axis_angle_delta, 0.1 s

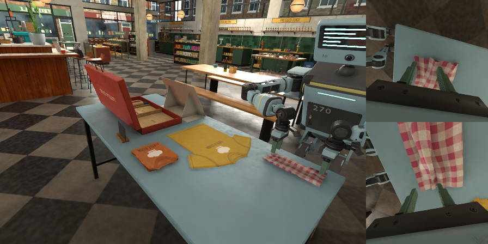R 475 -115 39, 0 0 -100, 100 1 0, 50. L 470 115 42, 1 1 -100, 100 1 1, 50. Base. Camera 1462 234 588, -59 -69 -41, -77 64 4

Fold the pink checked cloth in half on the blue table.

right position: 0.2 -0.1 0.8; rotation: 0.32 -0.95 0.05 0.2
left position: 0.1 -0.2 0.8; rotation: 0.48 0.86 0.16 0.1
